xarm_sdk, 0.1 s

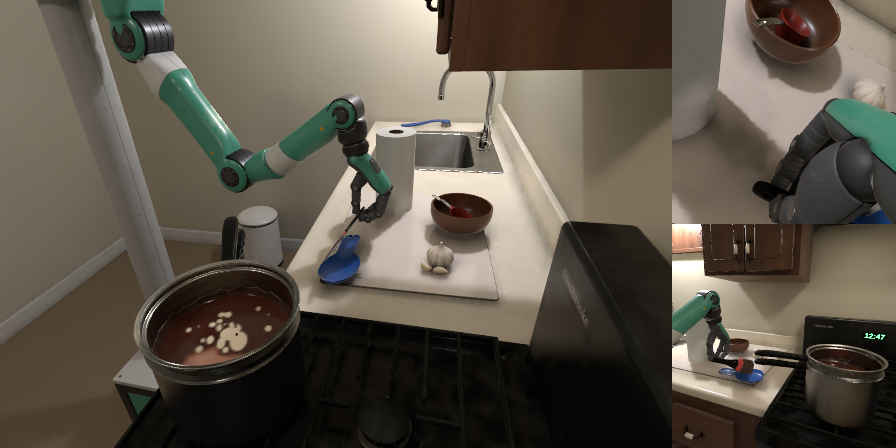R 660 -58 979, -38 8 -92, 90 -18 -39, 3, tips 22 45 152, 30 67 154, 7 69 154. Camera 832 -959 1445, -23 85 -48, 97 24 -5
arm.set_servo_cartesian([659.8, -58.0, 979.3, -157.2, -0.1, 78.8])
arm.set_gripper_position(21)
arm.move_thumb(22.2, 45.1, 152.4)
arm.move_index(29.9, 67.5, 153.9)
arm.move_middle(6.5, 69.4, 154.0)

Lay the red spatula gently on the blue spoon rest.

arm.set_servo_cartesian([655.3, -61.2, 970.4, -154.3, -0.4, 79.8])
arm.set_gripper_position(0)
arm.move_thumb(27.2, 70.8, 142.3)
arm.move_index(29.2, 53.8, 148.4)
arm.move_middle(6.8, 60.0, 149.4)
